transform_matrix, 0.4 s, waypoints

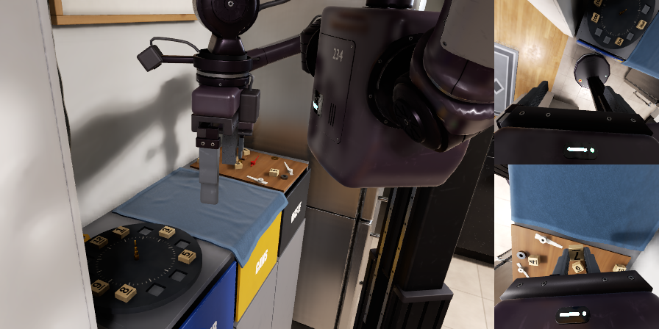R 231 -502 96, 0 0 -100, 97 -22 -1, 27. L 328 158 342, 0 0 -100, -28 -96 0, 110. Base. Camera 365 605 553, -14 -90 -40, -99 14 5
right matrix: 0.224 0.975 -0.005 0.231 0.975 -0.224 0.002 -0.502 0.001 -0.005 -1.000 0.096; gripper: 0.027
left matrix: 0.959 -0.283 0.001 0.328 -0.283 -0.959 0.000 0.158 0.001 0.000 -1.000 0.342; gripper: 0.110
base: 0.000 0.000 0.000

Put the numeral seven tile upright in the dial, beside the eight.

right matrix: -0.102 0.995 -0.005 0.352 0.995 0.102 0.000 -0.396 0.001 -0.005 -1.000 0.100; gripper: 0.017
left matrix: 0.959 -0.283 0.001 0.329 -0.283 -0.959 -0.001 0.158 0.002 0.001 -1.000 0.342
